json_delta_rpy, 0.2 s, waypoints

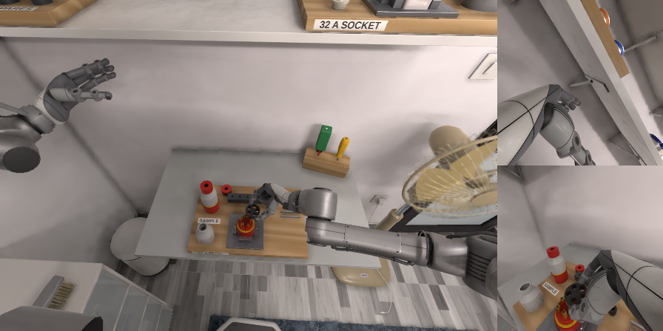R 499 30 152, -24 60 -76, 92 38 1, 28, tips 13 19 134, 16 78 135, 7 48 67, -11 46 60. L 584 396 541, 43 -90 10, -90 -43 -3, 104, tips 9 10 133, 25 -112 135, 7 -113 135, -11 -113 131. Camera 131 10 817, 64 7 -77, 11 -99 0

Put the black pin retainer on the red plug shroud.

{"right": {"position": {"x": -16.9, "y": 16.2, "z": -4.2}, "rotation": {"roll": -0.1, "pitch": 0.6, "yaw": 11.8}, "grip": 0.12, "thumb": {"thumb_x": 0.0, "thumb_y": 18.1, "thumb_z": -3.0}, "index": {"index_x": 2.2, "index_y": -16.9, "index_z": -3.9}, "middle": {"middle_x": 0.0, "middle_y": 0.0, "middle_z": 0.4}, "ring": {"ring_x": 0.0, "ring_y": -0.5, "ring_z": 0.2}}, "left": {"position": {"x": -0.3, "y": 0.1, "z": 0.1}, "rotation": {"roll": 0.1, "pitch": -0.1, "yaw": 0.0}}}
